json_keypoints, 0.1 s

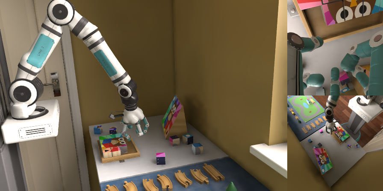R 516 0 106, 15 22 -96, 90 38 23, 51, tips 0 -47 146, 26 -8 108, 16 21 146, -16 22 146, -25 -8 108. Base. Camera 258 -1185 631, 24 93 -27, 96 -26 -6
{"arm": {"points": [497.4, -26.5, 221.4, 483.6, -13.9, 97.7, 547.5, 12.9, 113.7], "thumb": [0.0, -47.4, 146.3], "index": [25.9, -8.2, 108.3], "middle": [15.7, 21.5, 146.4], "ring": [-15.7, 21.6, 146.4], "little": [-25.4, -8.2, 108.3]}, "base": [0.0, 0.0, 0.000]}

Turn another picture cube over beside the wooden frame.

{"arm": {"points": [521.6, -20.5, 221.5, 511.7, 0.1, 98.5, 581.0, 1.0, 113.5], "thumb": [0.0, -48.0, 146.1], "index": [26.0, -8.2, 108.3], "middle": [16.3, 22.2, 146.5], "ring": [-16.1, 22.0, 146.5], "little": [-25.5, -8.2, 108.2]}, "base": [-0.1, -0.2, 0.000]}
